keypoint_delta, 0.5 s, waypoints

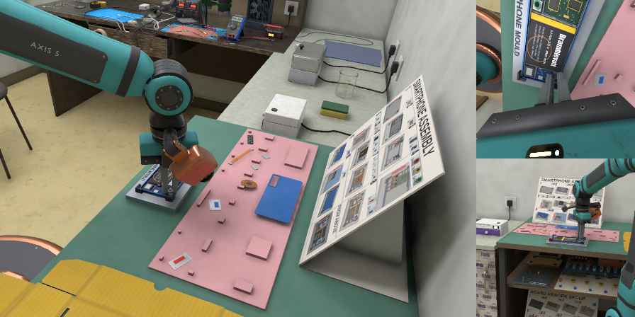R -103 487 610, 0 100 0, 98 0 22, 9. Camera 523, 5 55 83, 100 -9 0

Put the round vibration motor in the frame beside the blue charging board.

R500501500496500499505500501
